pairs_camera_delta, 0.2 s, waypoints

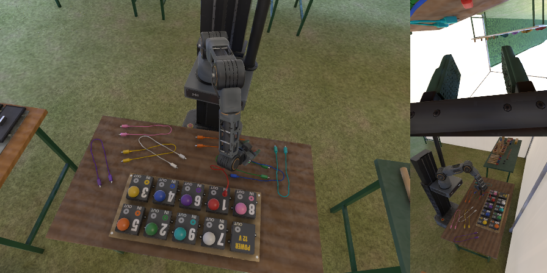R 209 55 1114, 62 -22 75, -68 -64 37, 56. Base. Camera 1058, 3 -53 -84

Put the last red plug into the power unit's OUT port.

position x=+0 y=+0 z=-1 rotation rx=-0.1 ry=+0.0 rz=+0.0 | base forward=+0 left=+0 turn_left=+0.0
